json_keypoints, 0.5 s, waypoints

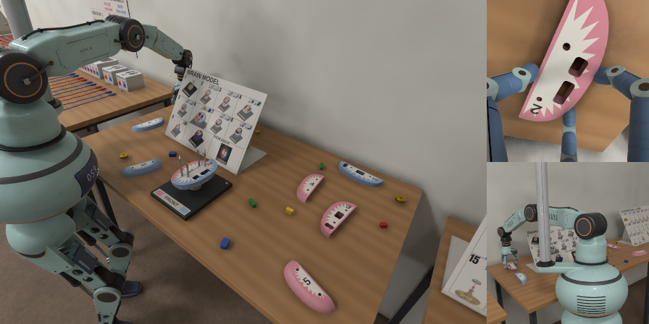R 358 583 21, 0 0 -100, -52 86 0, 65, tips 0 -44 146, 32 20 146, -33 22 146. Base. Camera 446 -705 598, 14 80 -58, 99 -14 4
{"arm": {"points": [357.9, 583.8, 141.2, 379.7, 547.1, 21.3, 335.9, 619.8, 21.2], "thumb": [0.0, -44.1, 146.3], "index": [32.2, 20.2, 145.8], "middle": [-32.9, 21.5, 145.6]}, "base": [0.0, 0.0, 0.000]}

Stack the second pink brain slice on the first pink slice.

{"arm": {"points": [308.0, 543.3, 224.8, 326.1, 513.8, 104.8, 290.0, 572.8, 104.8], "thumb": [0.0, -30.1, 144.4], "index": [25.1, 11.7, 143.7], "middle": [-25.3, 10.4, 143.8]}, "base": [-0.1, 0.0, 0.000]}
